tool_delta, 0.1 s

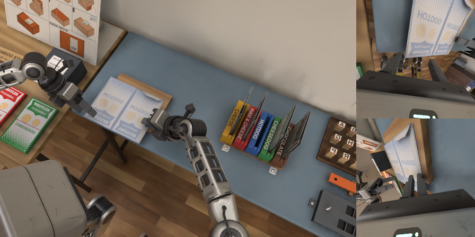R -102 867 376, -66 64 38, 58 77 -29, 9. L -302 849 410, 44 86 -24, 76 -50 -40, 70. Base. Camera 906, 0 91 41, 100 0 0

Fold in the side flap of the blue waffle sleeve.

R496515512496497502503 L501499509500501499500 B500500500
